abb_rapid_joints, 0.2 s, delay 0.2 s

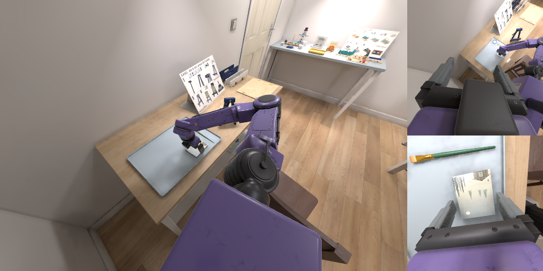R joints 106 91 53 124 33 103 102, 363 -441 39, -4 -29 -95, -99 12 0, 94. L joints 165 -11 -25 15 122 -139 14, 399 41 789, 44 -61 -65, -89 -39 -23, 94. Torso joints 736. Base. Head -60 48. Camera 90 -68 650, 33 -57 -75, -86 -50 0
T_ROB_R: MoveAbsJ [106.3,91.4,53.4,124.0,32.9,102.8,101.6], vmax, fine, tool0;
T_ROB_R: g_MoveTo 94.0;
T_ROB_L: MoveAbsJ [164.9,-10.6,-24.9,15.0,122.3,-139.2,13.9], vmax, fine, tool0;
T_ROB_L: g_MoveTo 94.0;
Set_torso [735.7];
Set_base [0.0,0.0,0.0];
Set_head [-59.8,48.3];

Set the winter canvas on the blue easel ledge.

T_ROB_R: MoveAbsJ [105.2,90.8,51.9,122.6,33.4,99.3,103.4], vmax, fine, tool0;
